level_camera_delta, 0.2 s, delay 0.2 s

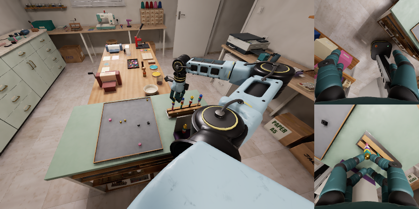R 119 462 492, 3 100 -2, 58 0 82, 8, tips 19 -11 131, 19 14 131, -19 7 130, -19 -6 131. L -471 260 -136, 0 100 0, 58 0 81, 112, tips 19 66 131, 19 -66 131, -19 -66 131, -19 66 131. Base. Head -54 46. Camera 619, 0 72 70, 100 0 0

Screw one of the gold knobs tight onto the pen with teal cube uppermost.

R485501493500600500492t500504499i500491497m500494498r500507497 L500500500500500500500
